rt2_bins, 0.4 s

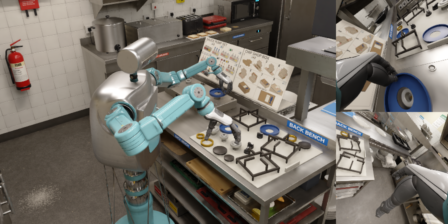R 492 -283 319, 0 0 -100, 100 0 0, 96, tips 15 -12 123, 21 106 124, 4 106 125. L 460 569 122, 0 0 -100, -96 27 0, 0, tips 15 -42 123, 21 -53 125, 3 -53 124. Base. Camera 546 -1344 1006, -21 86 -47, 98 21 -5

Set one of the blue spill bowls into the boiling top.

0 128 128 128 128 128 128 0 128 128 128 128 128 128 128 128 128 127 126 117 125 130 128 254 128 128 128 128 128 128 128 128 128 128 128 128
